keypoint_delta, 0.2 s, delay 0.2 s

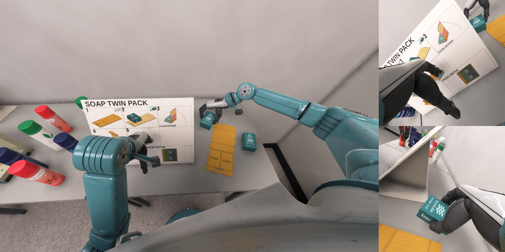R 97 487 424, -18 97 -13, -89 -10 45, 51, tips 16 13 124, 21 79 125, 4 80 125. L -152 418 198, 1 100 -5, 11 -6 -99, 96, tips 15 12 123, 21 -106 124, 4 -106 125. Base. Head -18 52. Camera 571, 0 79 62, 100 0 0

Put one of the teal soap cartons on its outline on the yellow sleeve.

R542507408492499506514502480t501514498i500491499m500495499 L500500500500500500500500500 E500500
